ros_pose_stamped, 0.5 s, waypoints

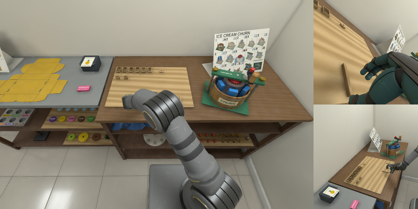R 545 190 901, 24 -20 -95, 72 -62 31, 40, tips 13 13 105, 20 66 106, 5 66 105. Base. Head 0 52. Camera 15 160 1543, 61 0 -79, 0 -100 0
pose: {position: {x: 0.5453, y: 0.1898, z: 0.9010}, orientation: {x: 0.896, y: 0.414, z: 0.068, w: 0.143}}
gripper: {position: 0.0400}
thumb: {thumb_x: 0.0127, thumb_y: 0.0130, thumb_z: 0.1046}
index: {index_x: 0.0200, index_y: 0.0656, index_z: 0.1055}
middle: {middle_x: 0.0054, middle_y: 0.0656, middle_z: 0.1053}
base: {forward: 0.0000, left: 0.0000, turn_left: 0.000}
head: {pan: -0.001, tilt: 0.909}

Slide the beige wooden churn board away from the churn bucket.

pose: {position: {x: 0.5437, y: 0.1895, z: 0.8611}, orientation: {x: 0.897, y: 0.415, z: 0.063, w: 0.142}}
gripper: {position: 0.0398}
thumb: {thumb_x: 0.0126, thumb_y: 0.0131, thumb_z: 0.1046}
index: {index_x: 0.0200, index_y: 0.0654, index_z: 0.1055}
middle: {middle_x: 0.0054, middle_y: 0.0660, middle_z: 0.1052}
base: {forward: 0.0003, left: -0.0001, turn_left: 0.000}
head: {pan: -0.003, tilt: 0.908}
